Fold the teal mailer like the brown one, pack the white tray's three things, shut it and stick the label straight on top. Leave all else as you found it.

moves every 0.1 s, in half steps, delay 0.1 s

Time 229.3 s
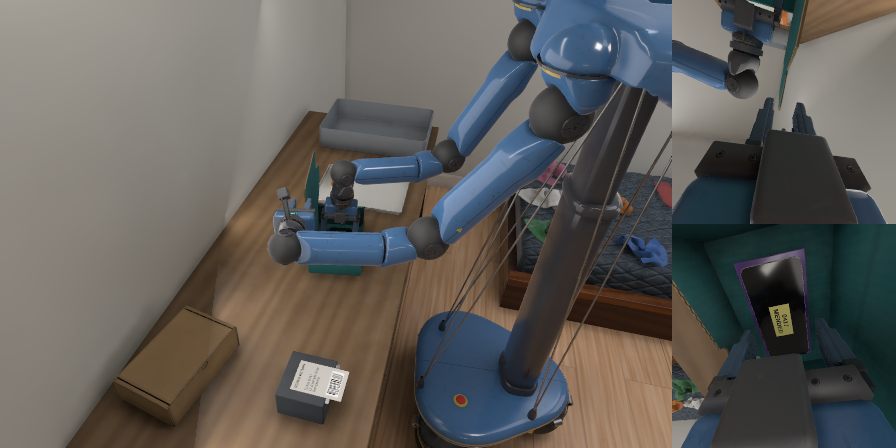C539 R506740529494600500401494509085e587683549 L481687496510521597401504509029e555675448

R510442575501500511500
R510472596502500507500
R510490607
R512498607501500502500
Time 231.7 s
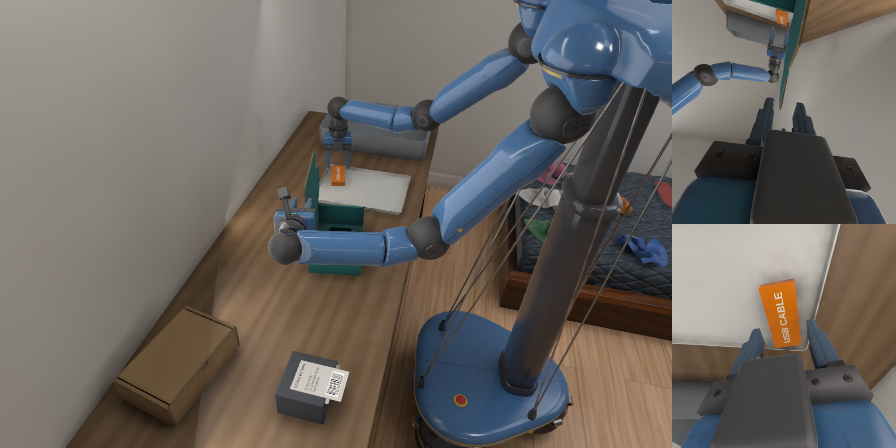C539 R505740626501600500400501499062e575670589 L481686496510521597400503509029e555675448

R502546494500502500500
R501534498
R500524500
R500516500
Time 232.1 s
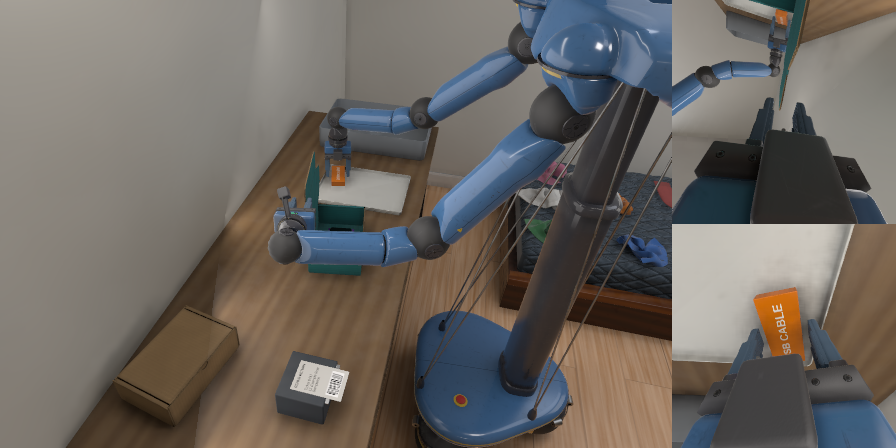C539 R505749625501600500400501501065e573668590 L481686496510521597400503509029e555675448

R500508500
hold
hold
R502500501500500500497
hold
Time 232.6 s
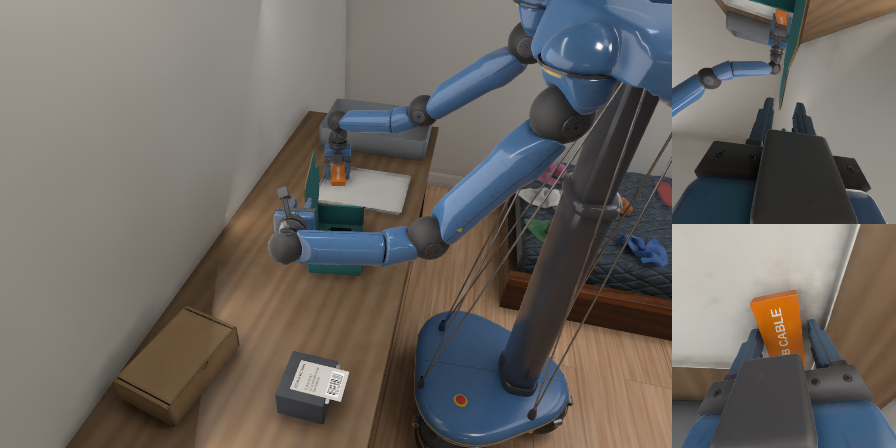C539 R505752625501600500400501501065e572666590 L481686496510521597400503509029e555675448

hold
hold
hold
R501498498500500500497
hold
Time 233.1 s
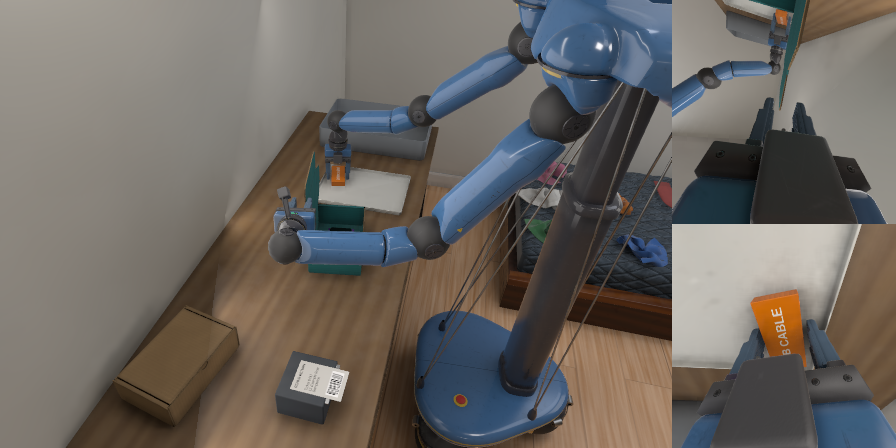C539 R505752625501600500400501501062e572666590 L481686496510521597400503509029e555675448

R500500500500500500497
hold
R500500500500500500497
hold
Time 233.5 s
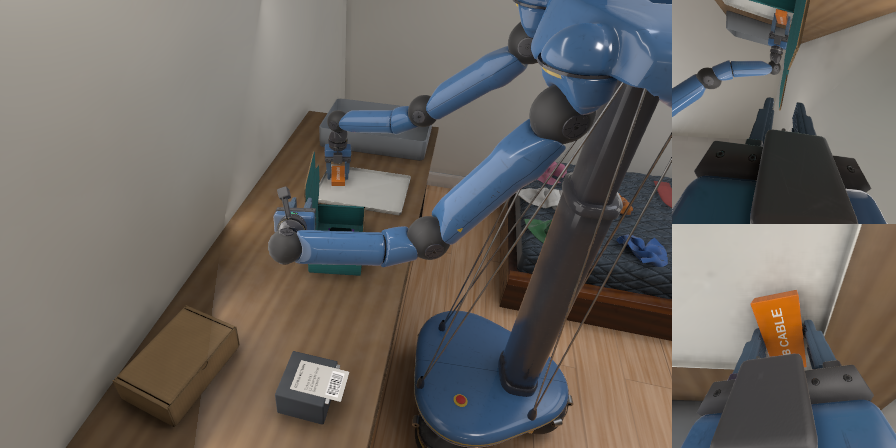C539 R505752625501600500400501501056e572666590 L481686496510521597400503509029e555675448

R500498500500500500497
hold
R500498500500500500497
hold
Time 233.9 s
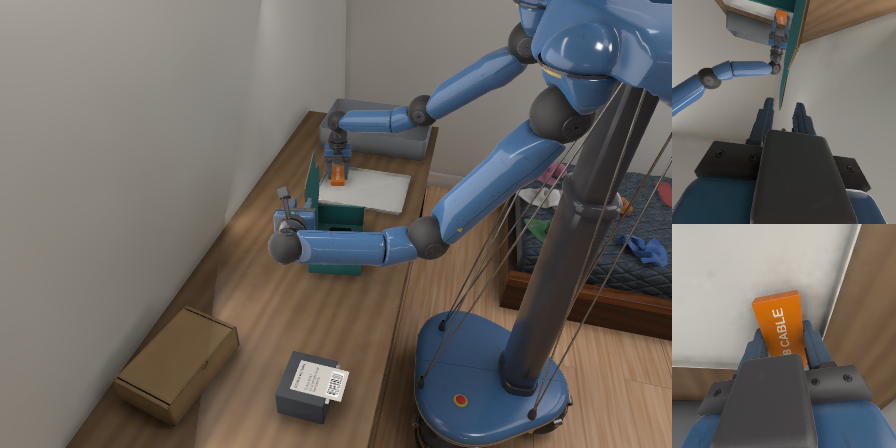C539 R505752625501600500400501501049e571666590 L481686496510521597400503509029e555675448

hold
R500498500
R500486500
R500468500
R502446501
R502434501
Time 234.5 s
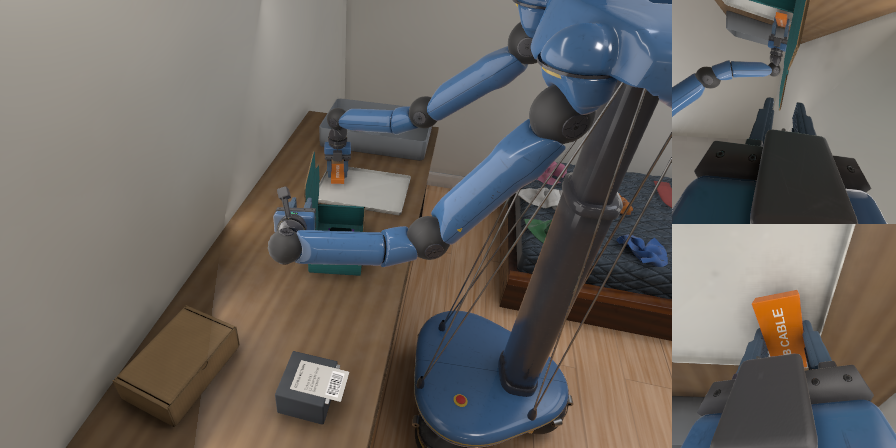C539 R505748625501600500400501501049e573668590 L481686496510521597400503509029e555675448

R502456499
R501486498
R500498500
hold
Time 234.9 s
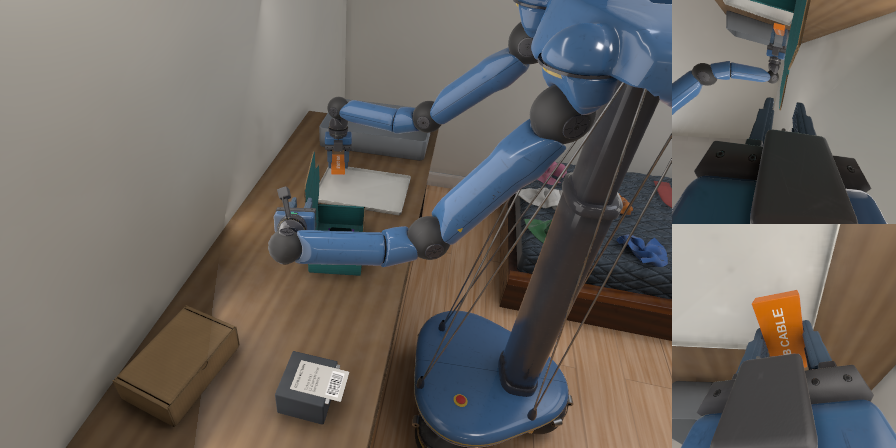C539 R505739625501600500400501501049e575670588 L481686496510521597400503509029e555675448

hold
hold
R507484458500502506500
R515470417501504513500
